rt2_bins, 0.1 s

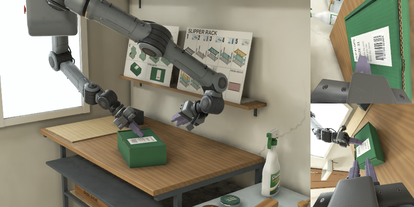R 462 -122 207, -43 78 -46, 79 6 -62, 18. L 352 67 103, 65 -27 -71, -65 27 -71, 0. Base. Camera -10 -1869 695, 21 95 -23, 98 -22 0

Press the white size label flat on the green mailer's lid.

0 128 128 128 128 128 128 207 135 128 126 128 128 128 254 128 128 128
